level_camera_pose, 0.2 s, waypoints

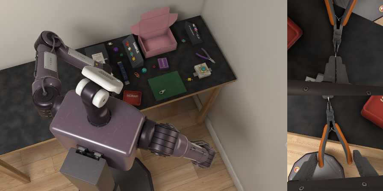R -85 1514 593, -29 87 41, 81 0 58, 70. L -169 1500 701, 0 100 0, -80 0 -60, 0. Base. Camera 1521, 2 90 45, 100 -2 0
R479878398471587541581500558070 L458875425500600500420500440000 B500500500

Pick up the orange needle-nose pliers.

L459875424500600500420500440000
